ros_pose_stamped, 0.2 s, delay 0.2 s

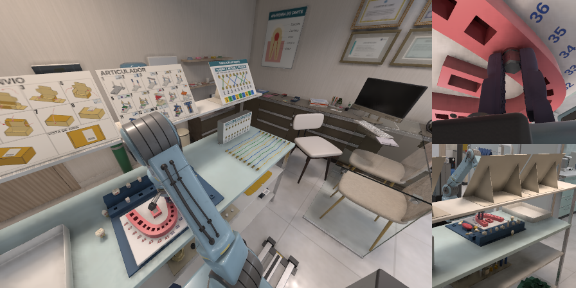R 484 -4 68, 1 -1 -100, -76 -65 0, 14. Base. Camera 5 124 696, 61 -57 -56, -68 -73 0
pose: {position: {x: 0.4841, y: -0.0039, z: 0.0680}, orientation: {x: 0.908, y: -0.420, z: 0.008, w: 0.003}}
gripper: {position: 0.0137}
base: {forward: 0.0000, left: 0.0000, turn_left: 0.000}

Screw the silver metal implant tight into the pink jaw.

pose: {position: {x: 0.4841, y: -0.0040, z: 0.0680}, orientation: {x: 0.902, y: -0.431, z: 0.008, w: 0.004}}
gripper: {position: 0.0287}
